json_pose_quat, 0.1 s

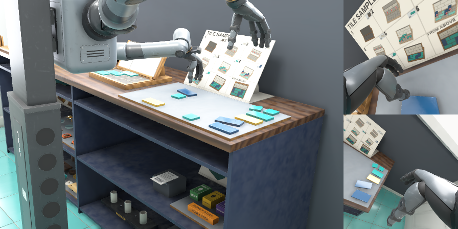R 431 -386 333, 0 -1 -100, 100 0 0, 96, tips 17 -13 122, 29 106 123, 6 107 125, -18 107 121. L 677 177 72, -1 -1 -100, -91 -41 1, 52, tips 17 -12 124, 27 -81 125, 6 -81 125, -13 -40 67. Base. Camera -453 -1287 528, 54 78 -33, 83 -56 3
{"right": {"position": [0.431, -0.386, 0.333], "rotation": [0.004, 0.707, 0.707, -0.005], "gripper": 0.096, "thumb": [0.017, -0.013, 0.122], "index": [0.029, 0.106, 0.123], "middle": [0.006, 0.107, 0.125], "ring": [-0.018, 0.107, 0.121]}, "left": {"position": [0.677, 0.177, 0.072], "rotation": [0.006, 0.839, -0.545, -0.003], "gripper": 0.052, "thumb": [0.017, -0.012, 0.124], "index": [0.027, -0.081, 0.125], "middle": [0.006, -0.081, 0.125], "ring": [-0.013, -0.040, 0.067]}, "base": [0.000, 0.000, 0.000]}

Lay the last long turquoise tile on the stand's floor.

{"right": {"position": [0.430, -0.388, 0.333], "rotation": [0.003, 0.707, 0.707, -0.003]}, "left": {"position": [0.676, 0.175, 0.073], "rotation": [0.005, 0.839, -0.545, -0.003], "thumb": [0.017, -0.013, 0.124], "index": [0.026, -0.081, 0.125]}, "base": [0.000, 0.000, -0.101]}
